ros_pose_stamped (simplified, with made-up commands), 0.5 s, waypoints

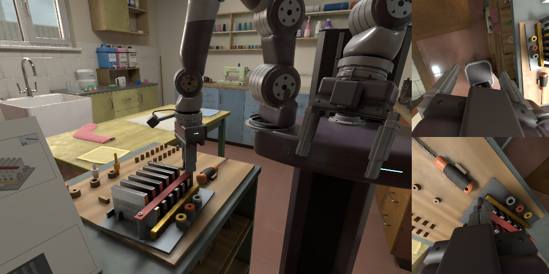R 201 -364 87, 0 0 -100, 63 78 0, 7. L 288 -39 214, 27 -11 -96, -40 -92 0, 94. Base. Camera 678 -71 365, -84 -43 -33, -46 89 1
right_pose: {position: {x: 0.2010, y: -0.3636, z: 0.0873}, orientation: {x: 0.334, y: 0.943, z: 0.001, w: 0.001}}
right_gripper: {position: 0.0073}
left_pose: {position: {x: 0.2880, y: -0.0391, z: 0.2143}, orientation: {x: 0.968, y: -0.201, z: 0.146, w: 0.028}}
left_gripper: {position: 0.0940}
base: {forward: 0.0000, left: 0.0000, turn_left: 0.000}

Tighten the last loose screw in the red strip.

right_pose: {position: {x: 0.2004, y: -0.3636, z: 0.0874}, orientation: {x: 0.334, y: 0.943, z: 0.002, w: 0.001}}
right_gripper: {position: 0.0223}
left_pose: {position: {x: 0.2880, y: -0.0389, z: 0.2143}, orientation: {x: 0.968, y: -0.201, z: 0.146, w: 0.028}}
base: {forward: -0.0001, left: 0.0000, turn_left: 0.000}
